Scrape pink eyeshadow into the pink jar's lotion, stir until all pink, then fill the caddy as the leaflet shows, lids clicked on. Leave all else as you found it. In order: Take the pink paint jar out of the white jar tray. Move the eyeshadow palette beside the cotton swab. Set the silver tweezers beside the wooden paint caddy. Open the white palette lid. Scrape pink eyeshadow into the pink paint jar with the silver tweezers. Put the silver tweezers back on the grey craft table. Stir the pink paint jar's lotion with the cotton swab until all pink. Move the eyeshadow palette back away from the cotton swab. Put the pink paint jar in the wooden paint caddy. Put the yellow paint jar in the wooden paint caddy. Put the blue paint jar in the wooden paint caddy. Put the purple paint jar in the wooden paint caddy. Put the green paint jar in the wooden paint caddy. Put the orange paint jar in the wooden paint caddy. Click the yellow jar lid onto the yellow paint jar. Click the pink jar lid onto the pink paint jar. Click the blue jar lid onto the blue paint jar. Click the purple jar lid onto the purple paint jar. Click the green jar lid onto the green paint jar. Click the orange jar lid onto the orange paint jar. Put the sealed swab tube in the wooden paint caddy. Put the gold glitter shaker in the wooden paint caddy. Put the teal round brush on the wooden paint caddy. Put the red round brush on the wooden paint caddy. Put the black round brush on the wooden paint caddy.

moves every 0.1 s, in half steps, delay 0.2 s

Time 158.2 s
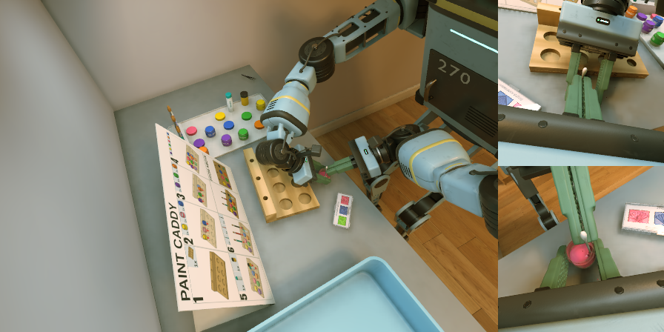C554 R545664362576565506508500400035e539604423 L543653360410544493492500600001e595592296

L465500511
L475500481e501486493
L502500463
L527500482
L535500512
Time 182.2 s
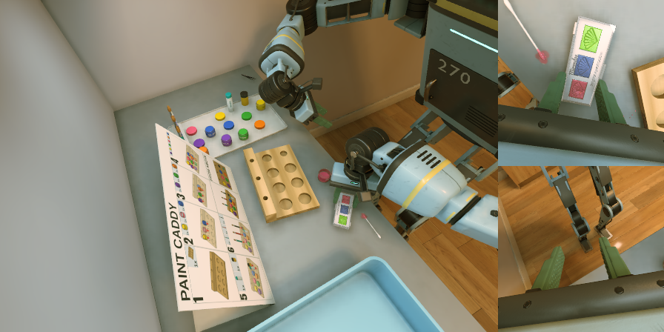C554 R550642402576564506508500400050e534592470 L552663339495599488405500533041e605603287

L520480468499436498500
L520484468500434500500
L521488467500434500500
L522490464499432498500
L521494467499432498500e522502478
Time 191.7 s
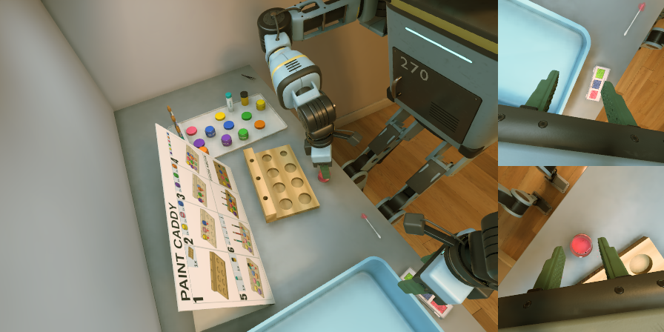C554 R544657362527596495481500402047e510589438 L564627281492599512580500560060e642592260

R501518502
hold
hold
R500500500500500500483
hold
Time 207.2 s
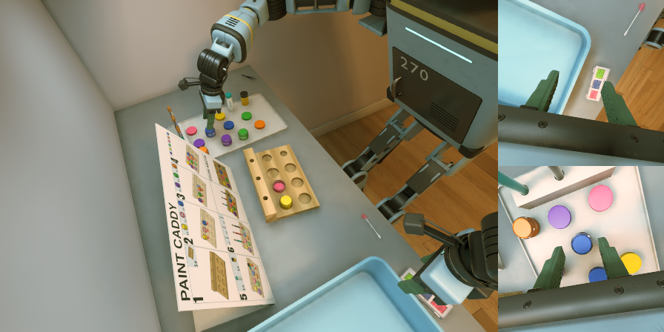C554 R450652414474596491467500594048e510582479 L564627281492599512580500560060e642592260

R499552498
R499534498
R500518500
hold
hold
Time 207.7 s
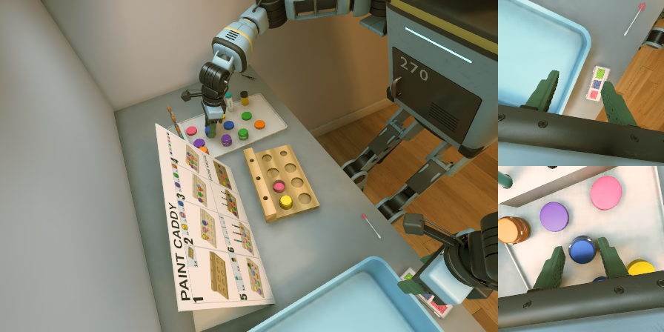C554 R450662414474596491467500594048e510587476 L564627281492599512580500560060e642592260

R500500500500500500482
hold
hold
hold
hold
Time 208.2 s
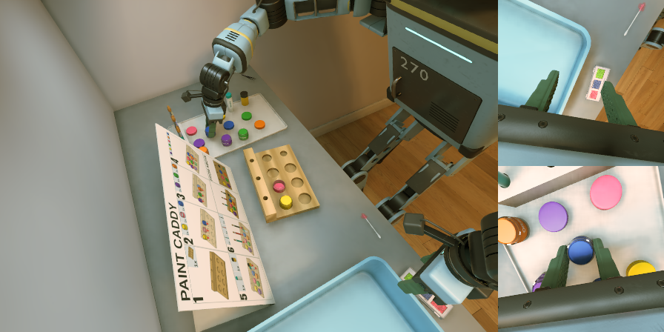C554 R449663414474596491467500594035e510587476 L564627281492599512580500560060e642592260

R501500502500500500493
R501500502500500500504
hold
hold
hold
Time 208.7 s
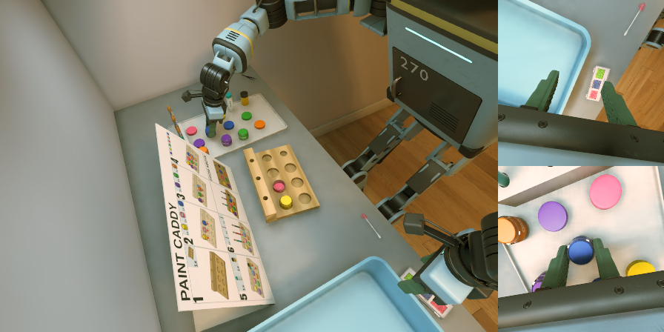C554 R450663414474596491467500594035e510587477 L564627281492599512580500560060e642592260

hold
R500474500
R504450496
R527442473
R555450450
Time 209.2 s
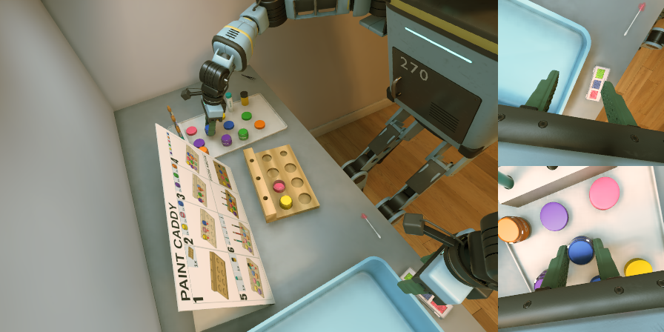C554 R449659414474596491467500594035e510586477 L564627281492599512580500560060e642592260

R569462436
R573476432e494482479
R574486434e493486472
R574488434e493492463
R576488433e493494459
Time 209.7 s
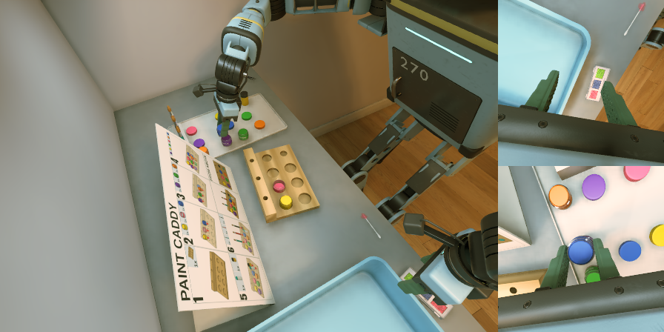C554 R466648399474596491467499594035e509581475 L564627281492599512580499560060e642592260

R576488433e493496454
R576492433e494498452
R575492431e495498446
R574506434e498504438
R571526436e501514435
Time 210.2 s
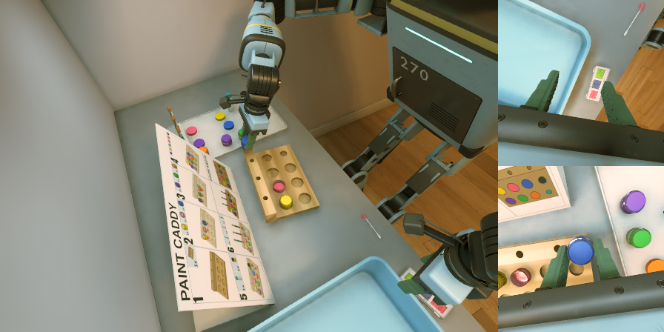C554 R487645381474596492467499594035e507579464 L564627281492599512580499560060e642592260

R562548444
R551562454
R529542474
R510514493
hold
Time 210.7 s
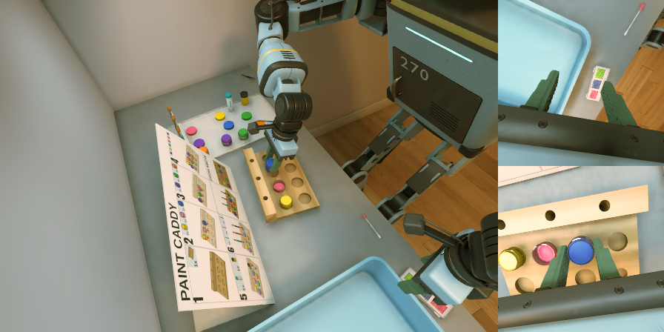C554 R504656367474596492467499594035e508585447 L564627281492599512580499560060e642592260

hold
R500508500
R501516502
R501518502
R500516500
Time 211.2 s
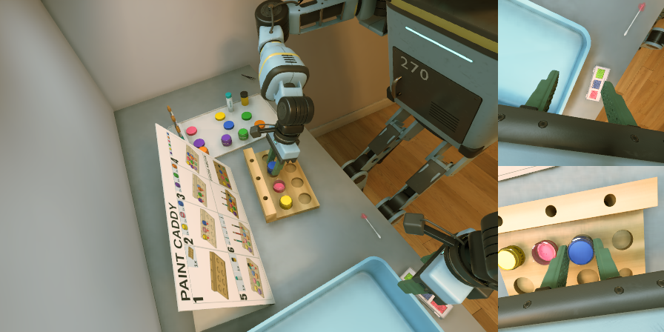C554 R504657366474596492467499594035e508586446 L564627281492599512580500560060e642592260

R500514500
R500514500
hold
R500504500
hold
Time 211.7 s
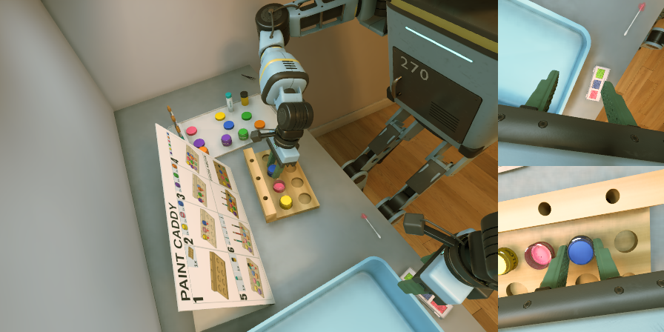C554 R504661366474596492467499594035e509589445 L564627281492599512580500560060e642592260

hold
R500502500500500500513
hold
hold
hold
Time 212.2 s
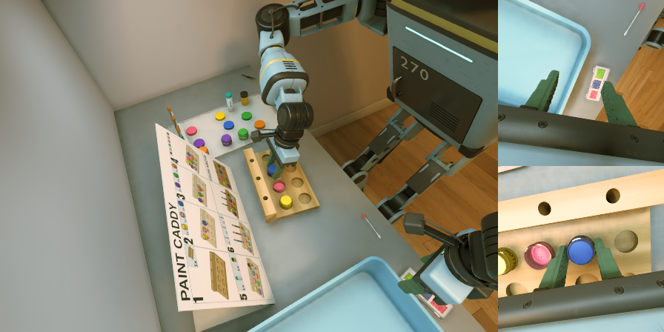C554 R504662366474596492467499594044e509589445 L564627281492599512580500560060e642592260

hold
hold
R500470500
R496444504
R472438525
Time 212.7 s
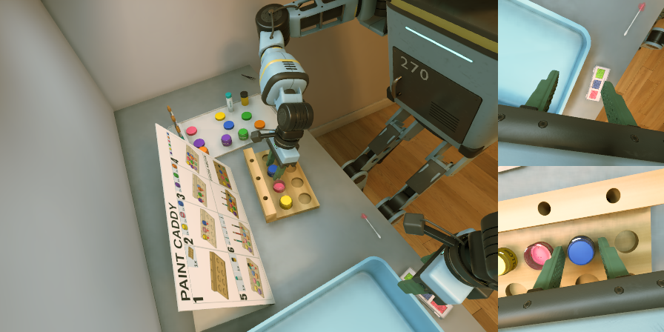C554 R504661367474596492467499594048e509589445 L564627281492599512580500560060e642592260

R450452547e492466555
R433474563e496476567
R430496566e500490567
R429506567e503498564
R427510568500500500500e505502560
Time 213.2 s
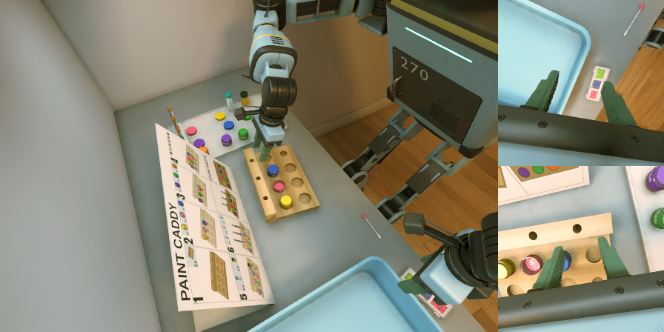C554 R492649377474596491467500594048e507581456 L564627281492599512580500560060e642592260

R427510568e507502555
R427510568e508502547
R429510567e508504543
R432508561498500501500e507502537
R459506539
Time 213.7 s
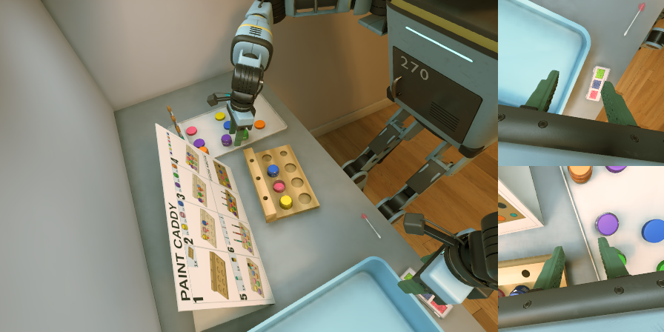C554 R472652396474596491467500594048e508581471 L564627281492599512580500560060e642592260

R487500513
hold
hold
hold
hold
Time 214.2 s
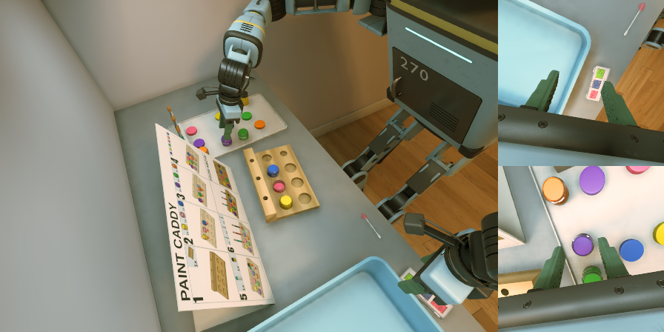C554 R465653402474596490467501594048e510582477 L564627281492599512580500560060e642592260

R500526500
R501548502502498499500
R501550502
R500534500
R502518499
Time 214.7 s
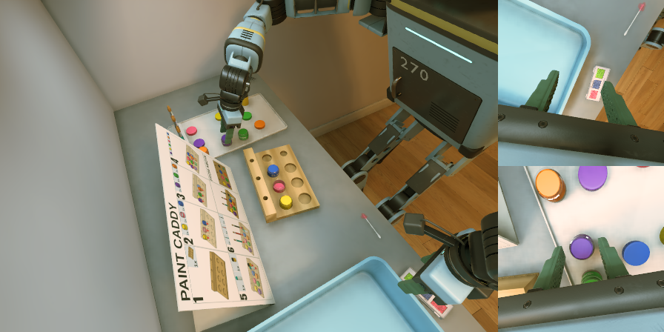C554 R465659403475596491466500594048e509584476 L564627281492599512580500560060e642592260

hold
hold
R500500500500500500482
hold
hold
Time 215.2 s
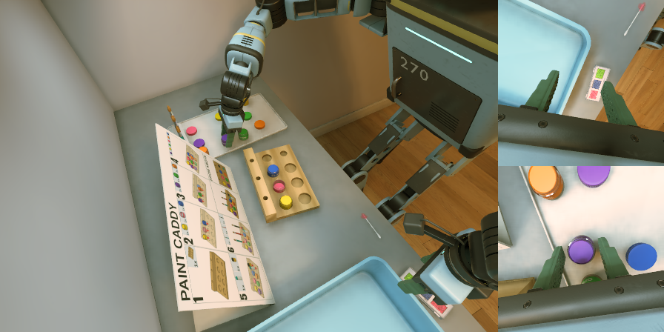C554 R465662402474596491466500594048e510586475 L564627281492599512580500560060e642592260

hold
hold
R500500500500500500493
R500500500500500500504
hold
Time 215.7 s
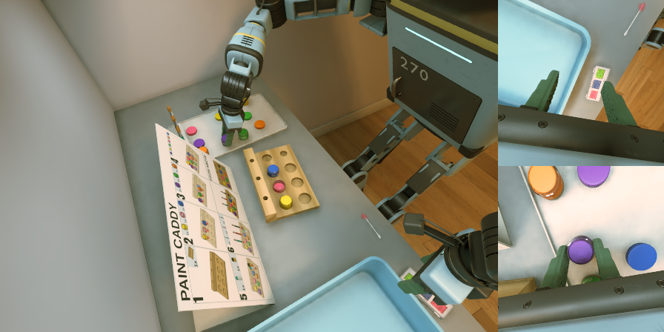C554 R465662402474596491466500594035e510586475 L564627281492599512580500560060e642592260

hold
hold
hold
R500474500
R503448496
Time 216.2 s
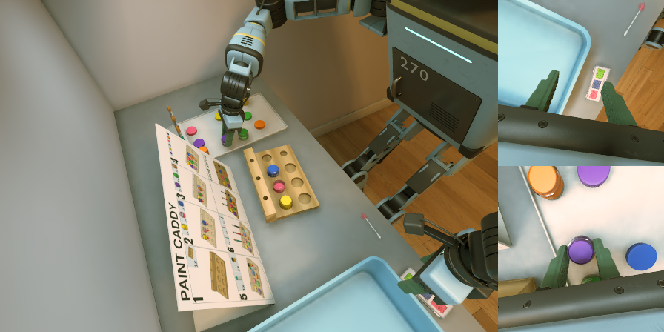C554 R465662402474596491466500594035e510586475 L564627281492599512580500560060e642592260

R522434478
R544434458
R558444442e492470470
R567464433e491478455
R571486428e492492448
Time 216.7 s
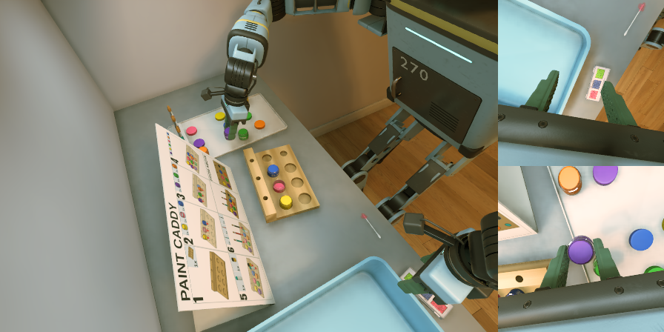C554 R471648396474596491466500594035e509581475 L564627281492599512580500560060e642592260

R571502428e493502441
R573510427e495506436
R573510427
R573510427
R573510427
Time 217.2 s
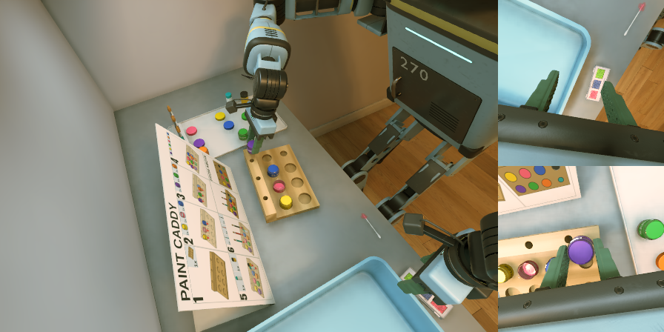C554 R491646377474596491466500594035e507579460 L564627281492599511580499560060e642592260

R573510427
R573510427
R573514427e520510419
R570520429e525508416
R569532432
